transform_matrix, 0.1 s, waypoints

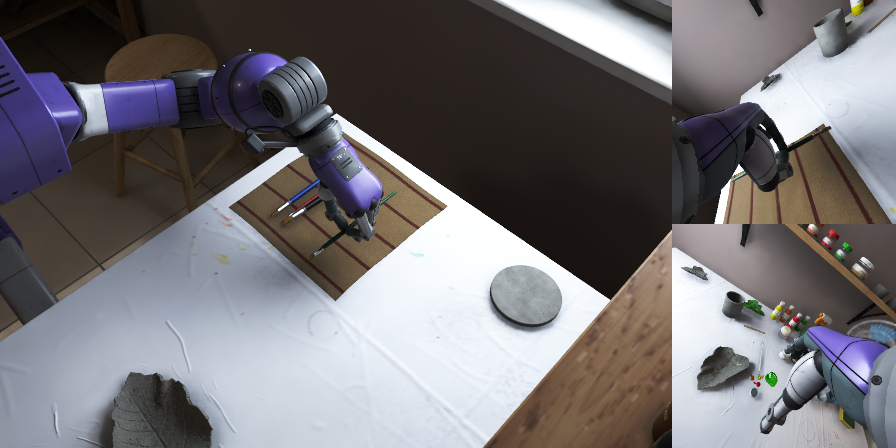R 419 34 1026, 0 0 -100, 100 0 0, 96, tips 15 -12 123, 21 106 124, 4 106 125, -13 107 122. L 437 508 796, 7 1 -100, -99 -15 -7, 0, tips 18 -37 106, 19 -53 108, 6 -45 65, -10 -42 58. Base. Camera 874 123 1552, -48 39 -78, 63 77 0
right matrix: 0.001 1.000 -0.001 0.419 1.000 -0.001 0.001 0.034 0.001 -0.001 -1.000 1.026; gripper: 0.096; thumb: 0.015 -0.012 0.123; index: 0.021 0.106 0.124; middle: 0.004 0.106 0.125; ring: -0.013 0.107 0.122
left matrix: 0.146 -0.987 0.066 0.437 -0.989 -0.145 0.012 0.508 -0.002 -0.067 -0.998 0.796; gripper: 0.000; thumb: 0.018 -0.037 0.106; index: 0.019 -0.053 0.108; middle: 0.006 -0.045 0.065; ring: -0.010 -0.042 0.058
base: 0.000 0.000 0.000

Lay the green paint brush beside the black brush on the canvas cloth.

right matrix: 0.001 1.000 0.000 0.419 1.000 -0.001 0.000 0.034 0.000 0.000 -1.000 1.026
left matrix: 0.146 -0.988 0.051 0.408 -0.989 -0.145 0.013 0.519 -0.006 -0.052 -0.999 0.794; thumb: 0.018 -0.040 0.104; index: 0.020 -0.050 0.106; ring: -0.010 -0.040 0.059
base: 0.001 0.000 0.000
